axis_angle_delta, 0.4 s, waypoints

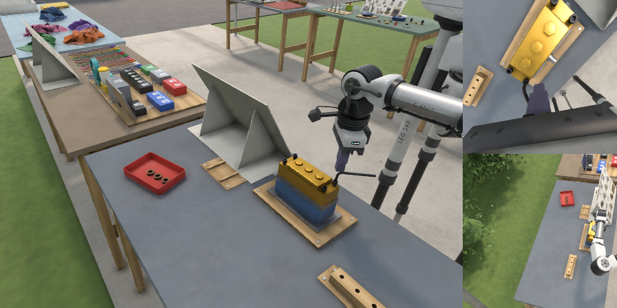R 530 -122 164, 0 0 -100, -64 -77 0, 0. Base. Camera 1115 219 639, -48 -66 -58, -81 58 0

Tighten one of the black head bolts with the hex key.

position: 3.3 4.5 -0.1; rotation: 0.02 0.04 -1.00 5.9; gripper: 0.0
